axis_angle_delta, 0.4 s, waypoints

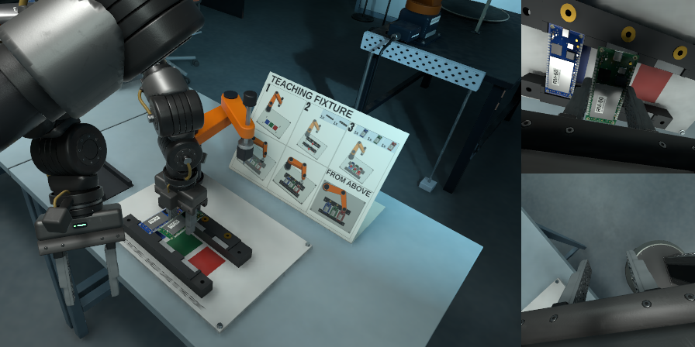R 307 -166 219, -3 -50 -87, -100 6 0, 50. L 500 76 67, 0 0 -100, 51 -86 0, 44. Base. Camera 338 -586 758, 36 70 -62, 92 -39 10

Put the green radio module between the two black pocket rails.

right position: 0.0 0.1 0.0
left position: 0.3 -0.4 -2.5; rotation: 0.03 -0.04 -1.00 4.2; gripper: 3.2
base: 0.0 0.0 0.0
